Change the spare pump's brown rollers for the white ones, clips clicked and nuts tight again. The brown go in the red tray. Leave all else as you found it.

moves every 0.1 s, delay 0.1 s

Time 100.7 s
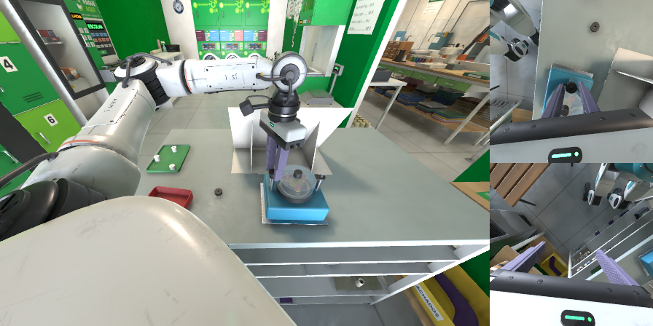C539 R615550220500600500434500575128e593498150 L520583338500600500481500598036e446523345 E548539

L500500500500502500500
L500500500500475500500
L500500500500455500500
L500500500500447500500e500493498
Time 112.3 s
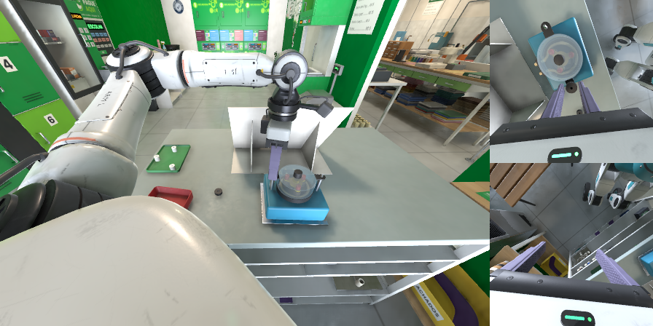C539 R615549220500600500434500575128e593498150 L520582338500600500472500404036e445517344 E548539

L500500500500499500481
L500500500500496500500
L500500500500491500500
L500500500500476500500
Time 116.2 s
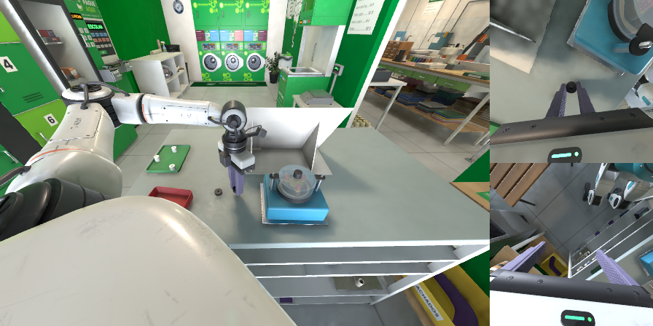C539 R615550220500600500434500575128e594498149 L492612346500600500556500417025e418534338 E548539

L500507500500501500515
L500502500500500500500
hold
hold
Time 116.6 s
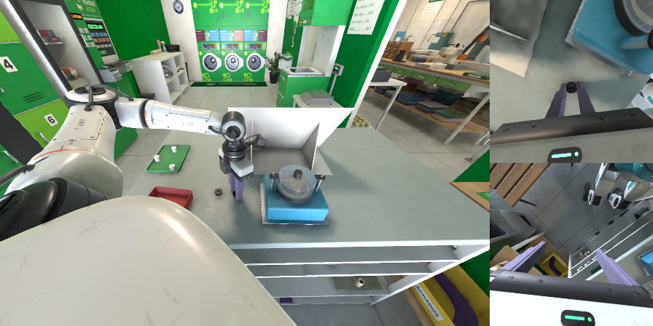C539 R615550220500600500434500575128e593498150 L492615345500600500555500416040e418535338 E548539

hold
hold
L501498500
L501494500
L501482500500500500497
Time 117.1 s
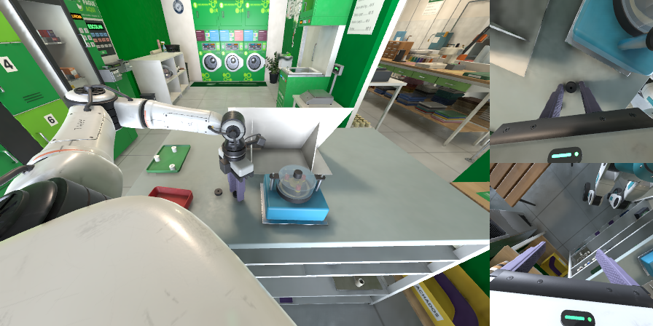C539 R615550220500600500434500575128e594498150 L492614345500600500555500416040e418534338 E548539

L502469500500500500497
L508458498
L514452497
L522452497
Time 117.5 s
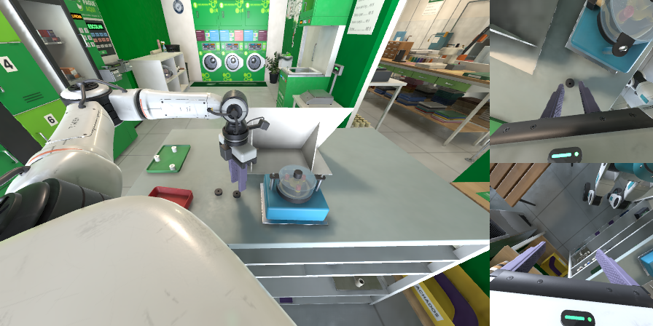C539 R615550220500600500434500575128e594498150 L496597345501600501555500416037e420531339 E548539

L528454495
L535459494e537470508
L541465493e542469506
L546473492e546473504
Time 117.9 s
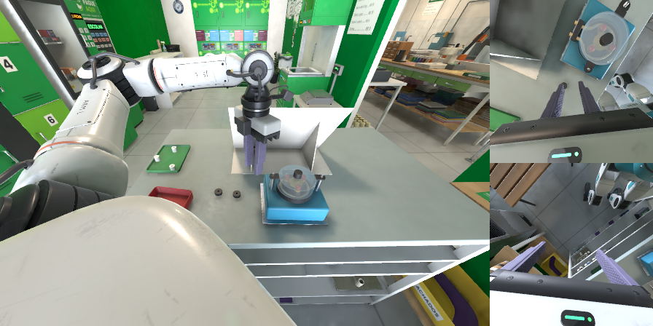C539 R615550220500600500434500575128e594498150 L511578342500600500555500416037e436519342 E548539

L549480492e549477501
L550488492
L548497492
L536507494
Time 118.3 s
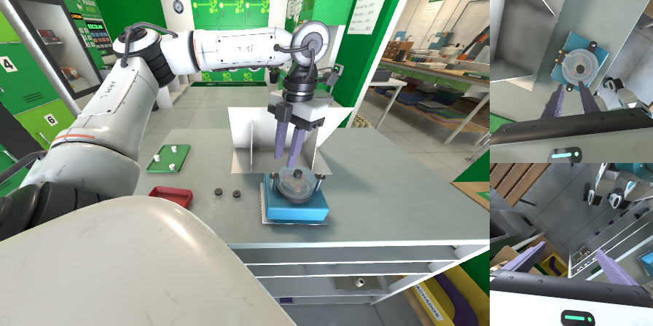C539 R615549220500600500434500575128e593498150 L532572338499600500555500416037e458511342 E548539

L523514497
L510512499
L502506500
L500502500
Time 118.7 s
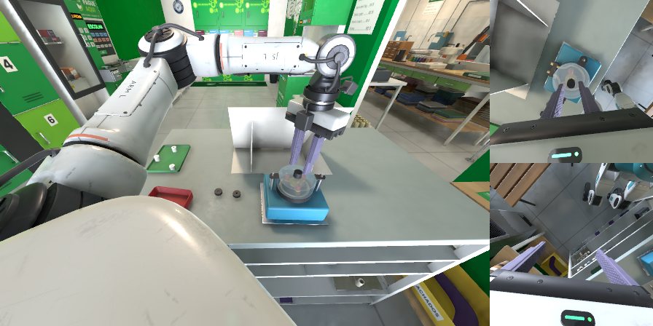C539 R615549220500600500434500575128e593498150 L538576337500600500555500416037e464511342 E548539

hold
hold
L500507501
L500513501
L499515500
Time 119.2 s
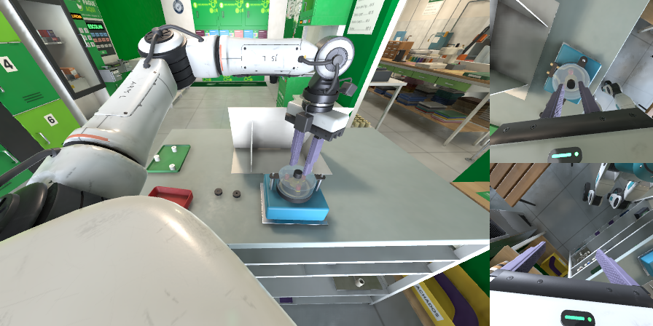C539 R615549220500600500434500575128e593498150 L538579338500600500555500416037e463513342 E548539

L500513499500500500477
L500508500
hold
L500501500
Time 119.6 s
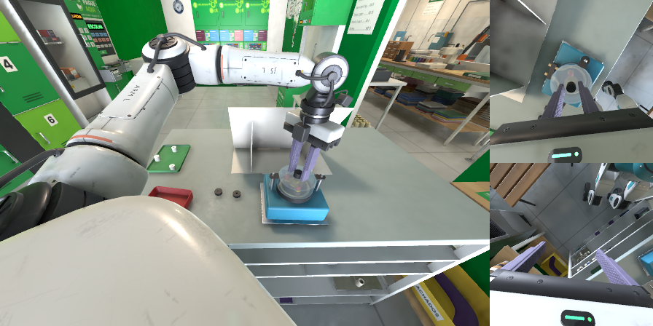C539 R615549220500600500434500575128e593498150 L538583337500600500555500416023e463514343 E548539

hold
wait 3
L500484500
L501467500
L508462499
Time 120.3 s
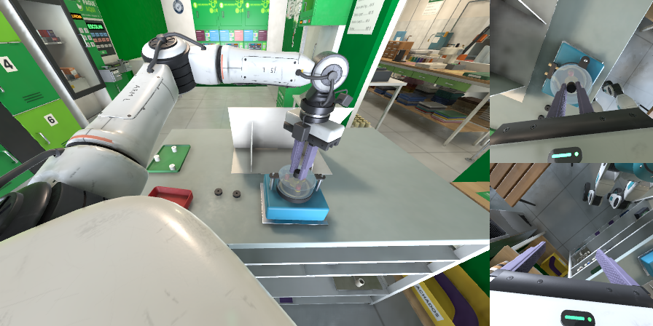C539 R615549220500600500434500575128e593498149 L538578337500600500555500416022e463512342 E548539

L517468496
L531474494e532485487
L542479493e542487483
L548487492e548493481
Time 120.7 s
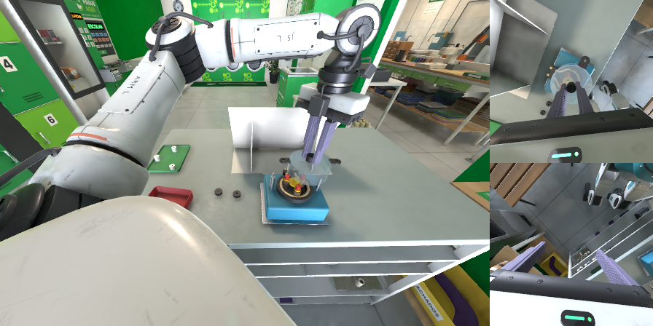C539 R615549220500600500434500575128e594498150 L549565336500600500555500416022e477506336 E548539

L549497492
L549509492
L547519493
L541529494
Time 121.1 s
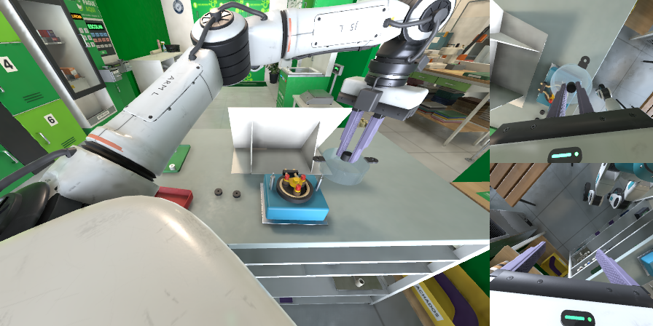C539 R615550220500600500434500575128e593498150 L570566332499600500555500416022e498509326 E548539

L534537495
L527544497
L520547498
L513549499
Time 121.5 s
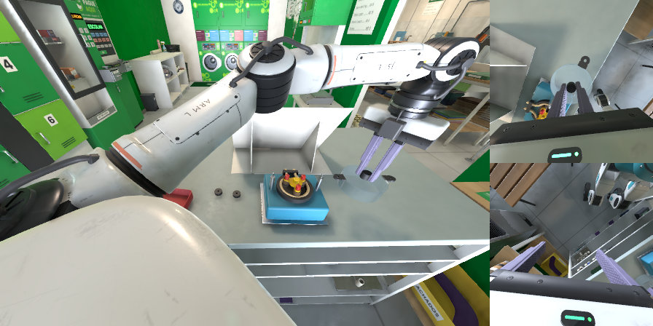C539 R615550220500600500434500575128e593498150 L584582329500600500555500416022e510520320 E548539

L508548499
L505540500
L502530500
L501517501
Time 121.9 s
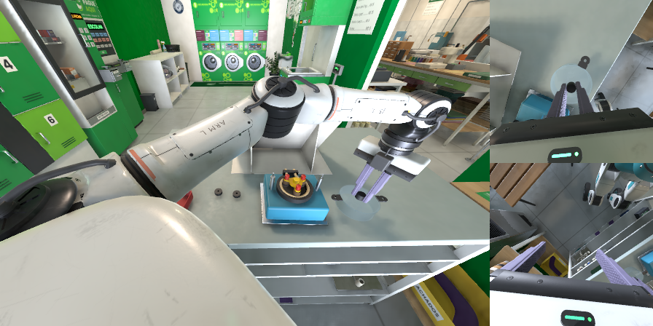C539 R615550220500600500434500575128e593498150 L587601329500600500555500416022e512529320 E548539

L500508501500500500516
L500502500
hold
hold
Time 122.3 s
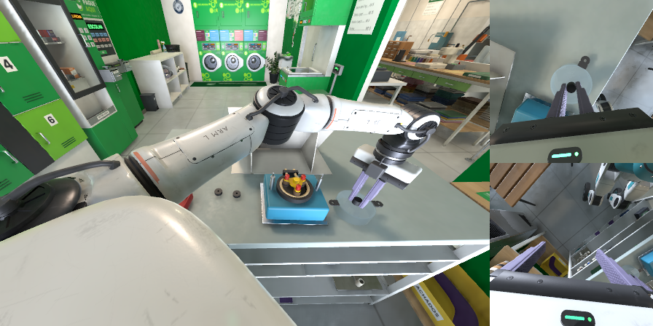C539 R615550220500600500434500575128e594498150 L587605329500600500555500416026e513530320 E548539

hold
hold
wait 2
L500491500
L499481500500500500487
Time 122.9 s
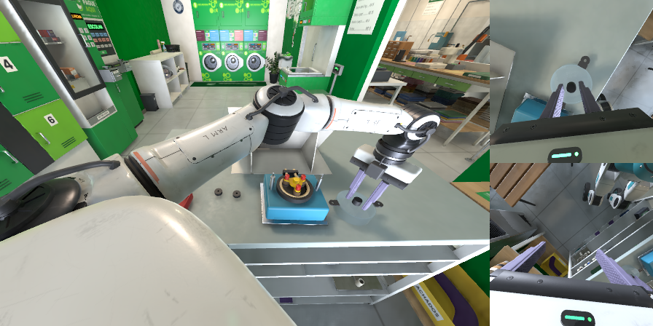C539 R615550220500600500434500575128e593498149 L587603329500600500555500416038e513529320 E548539

L496470501
L490463503
L480461506
L470464508
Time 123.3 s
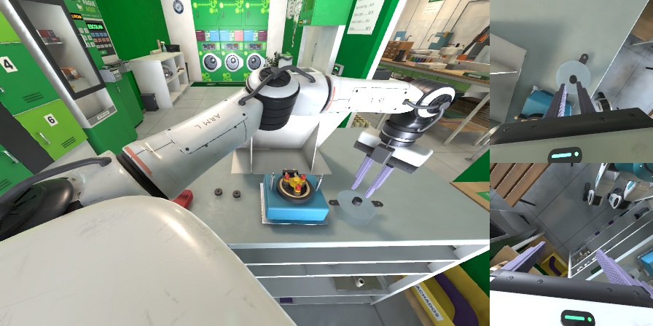C539 R615550220500600500434500575128e593498150 L582588330500600501555500416025e507521324 E548539

L462471510e462477522
L457479511e458480522
L454487512
L453492512
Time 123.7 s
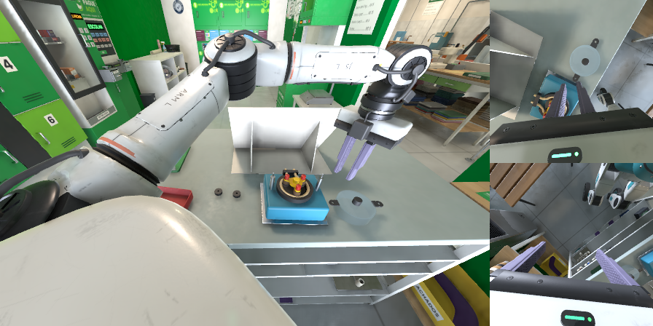C539 R615549220500600500434500575128e593498150 L564578335501600501555500416025e489512334 E548539

L454499513
L458506512
L470513508
L482516505
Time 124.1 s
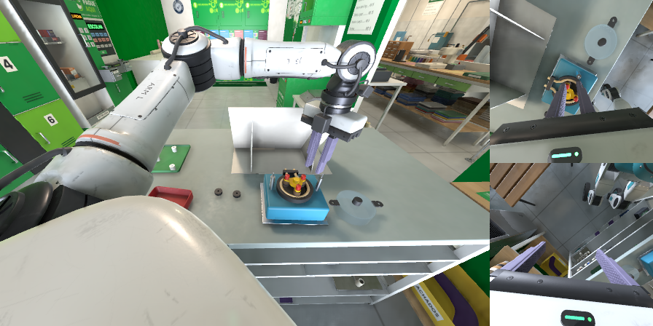C539 R615549220500600500434500575128e594498150 L547580340501600501555500416025e471513341 E548539

L492512502
L497506501
L500502500
hold
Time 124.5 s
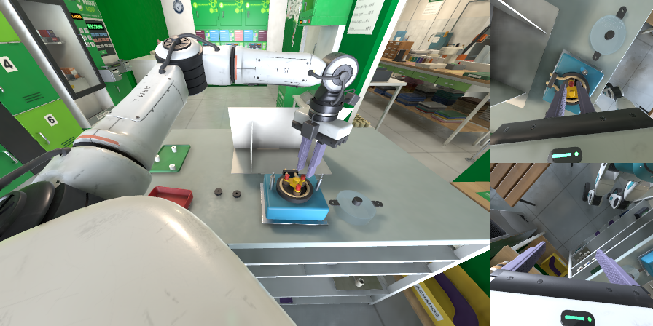C539 R615549220500600500434500575128e594498150 L545584341500600500555500416025e470514342 E548539

hold
L500500500
L500501500
L500506500
L500511500
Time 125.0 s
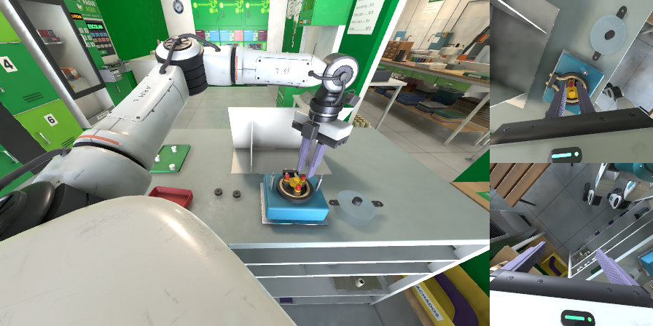C539 R615549220500600500434500575128e593498150 L545585341500600500555500416025e470515342 E548539

L500512500
L500511500500500500482
L500507500
L500503500
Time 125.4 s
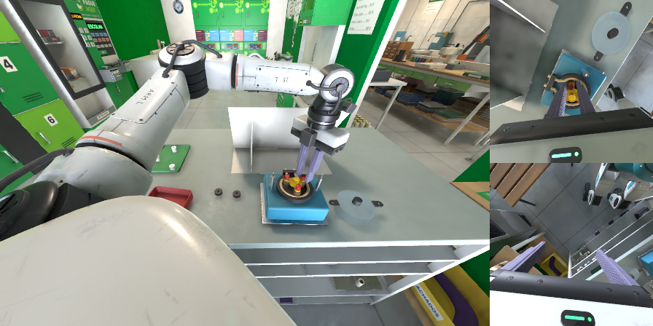C539 R615549220500600500434500575128e593498150 L545589341500600500555500416019e470517342 E548539

hold
L500501500
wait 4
L500495500
L499487500
L492476499e492489498
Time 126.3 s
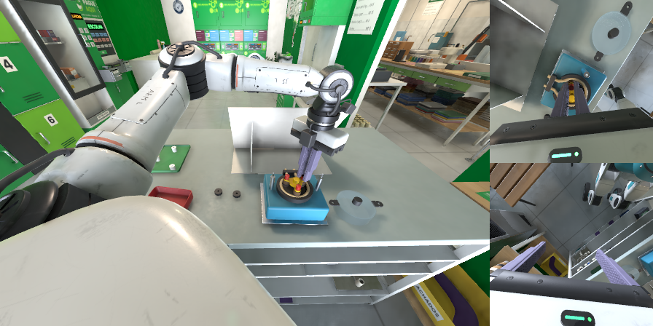C539 R615550220500600500434500575128e593498149 L545588341500600500555500416013e469516342 E548539

L483472497e483486498
L469476495
L455484494
L448495493
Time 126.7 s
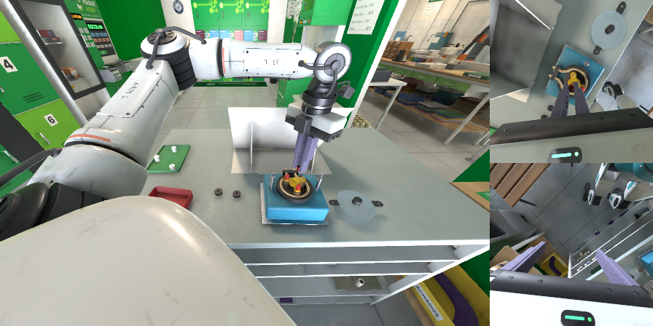C539 R615550220500600500434500575128e593498150 L534577339501600501555500416013e456512342 E548539

L446503493
L446511493
L447517493
L450523493
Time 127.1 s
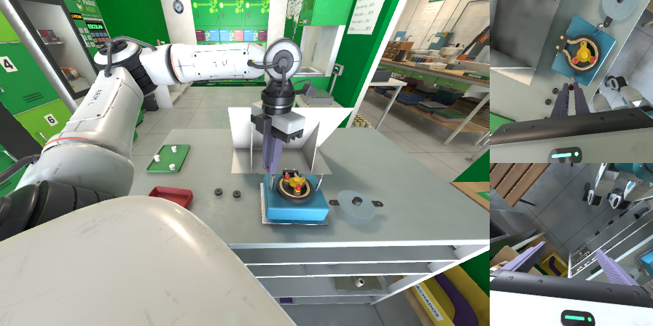C539 R615549220500600500434500575128e593498150 L511580337501600501555500416013e433520342 E548539

L452528494
L456534494
L462539494
L470544495
